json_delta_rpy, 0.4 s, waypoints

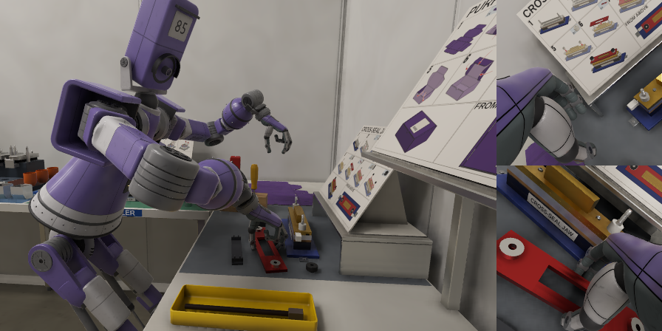R 469 -76 20, -1 8 -100, 97 26 1, 51, tips 15 13 125, 24 79 126, 6 79 125, -10 40 63. L 504 277 261, 0 0 -100, -99 17 0, 41, tips 15 -19 125, 24 -75 125, 6 -75 125, -10 -40 66. Base. Camera 460 -887 382, -6 99 -16, 100 6 2

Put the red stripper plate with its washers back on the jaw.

{"right": {"position": {"x": 0.9, "y": 1.2, "z": 39.0}, "rotation": {"roll": 0.0, "pitch": -0.1, "yaw": -1.3}, "grip": 0.37, "thumb": {"thumb_x": 1.1, "thumb_y": 22.5, "thumb_z": -3.8}, "index": {"index_x": -0.8, "index_y": -12.0, "index_z": -2.1}, "middle": {"middle_x": -0.1, "middle_y": -13.0, "middle_z": -2.9}, "ring": {"ring_x": 0.0, "ring_y": 0.0, "ring_z": -4.7}}, "left": {"thumb": {"thumb_x": 0.0, "thumb_y": -0.5, "thumb_z": -0.5}, "index": {"index_x": 0.0, "index_y": -0.3, "index_z": 0.0}, "middle": {"middle_x": 0.0, "middle_y": 0.4, "middle_z": -0.5}, "ring": {"ring_x": 0.0, "ring_y": 0.0, "ring_z": -0.3}}, "base": {"forward": -0.1, "left": -0.3, "turn_left": 0.0}}
